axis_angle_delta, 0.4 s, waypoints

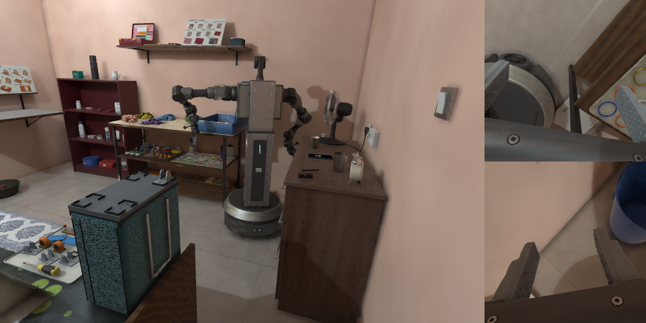R 364 -455 538, 34 -54 -77, -85 -53 1, 58. L 200 539 721, 0 0 -100, 100 4 0, 110. Base. Camera -2050 281 1293, 95 -7 -32, -7 -100 3

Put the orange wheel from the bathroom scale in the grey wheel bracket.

right position: 0.1 0.2 0.0
left position: 0.0 0.1 0.0; rotation: -0.27 -0.95 0.16 0.2
base: 0.0 0.0 9.3
